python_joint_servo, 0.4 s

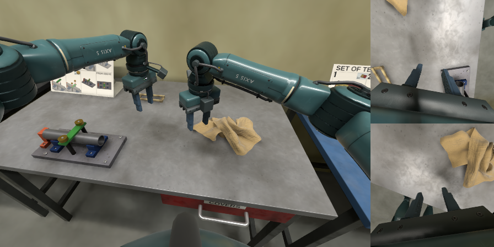R joints 85 16 -78 81 -98 100 33, 505 -42 991, 1 0 -100, 50 -87 1, 48. L joints 101 16 -108 52 -74 85 -88, 608 150 996, 0 1 -100, -85 53 1, 49. Torso joints 399. Base. Head 0 41. Camera 113 -1 1335, 75 0 -66, 0 -100 0
right.servo_j([1.476, 0.281, -1.354, 1.407, -1.703, 1.739, 0.580])
right.gripper.move(0.048)
left.servo_j([1.756, 0.285, -1.877, 0.914, -1.286, 1.490, -1.537])
left.gripper.move(0.049)
torso.move(0.399)
base.move(0.000, 0.000, 0.000)
head.move(0.001, 0.722)

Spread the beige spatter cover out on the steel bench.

right.servo_j([1.477, 0.276, -1.356, 1.400, -1.704, 1.740, 0.578])
left.servo_j([1.754, 0.287, -1.876, 0.911, -1.285, 1.488, -1.541])
base.move(-0.009, -0.021, -0.045)
